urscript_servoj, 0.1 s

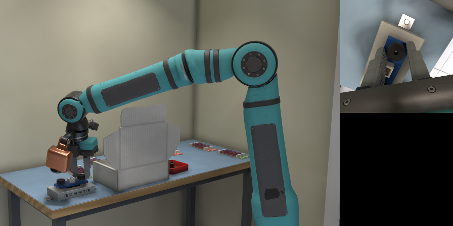R joints -1 4 106 -11 70 -85, 678 -28 61, 0 -18 -98, -100 0 0, 30. Camera 77 1273 498, 23 -96 -17, -97 -24 2
servoj([-0.0176, 0.0668, 1.8565, -0.1881, 1.2250, -1.4869])
rq_move(185)

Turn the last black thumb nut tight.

servoj([-0.0176, 0.0654, 1.8589, -0.1873, 1.2161, -1.5301])
rq_move(254)
